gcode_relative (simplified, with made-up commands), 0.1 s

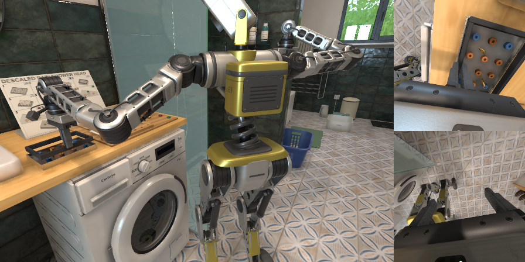R 241 -329 1130, 0 0 -100, 0 -100 0, 110. L 91 644 944, 0 0 -100, 75 66 0, 7. Base. Camera -689 356 1257, 90 -23 -37, -25 -97 -2

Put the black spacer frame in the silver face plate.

T2 G91 G1 X-0.3 Y0.5 Z-1.4 A0.4 B-0.2 C0.0 S0.4
